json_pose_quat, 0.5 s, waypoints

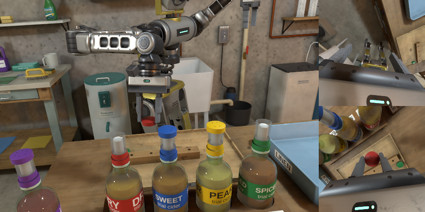R 315 -559 230, 10 -27 -96, -94 -34 0, 41. L 382 128 427, 0 0 -100, 0 -100 0, 110. Base. Camera 717 -1050 529, -55 74 -38, 82 57 -5
{"right": {"position": [0.315, -0.559, 0.230], "rotation": [0.083, 0.810, -0.568, 0.122], "gripper": 0.041}, "left": {"position": [0.382, 0.128, 0.427], "rotation": [0.000, -1.000, 0.000, 0.000], "gripper": 0.110}, "base": [0.000, 0.000, 0.000]}

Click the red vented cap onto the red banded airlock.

{"right": {"position": [0.344, -0.681, 0.297], "rotation": [0.076, 0.857, -0.493, 0.129], "gripper": 0.027}, "left": {"position": [0.383, 0.128, 0.427]}}
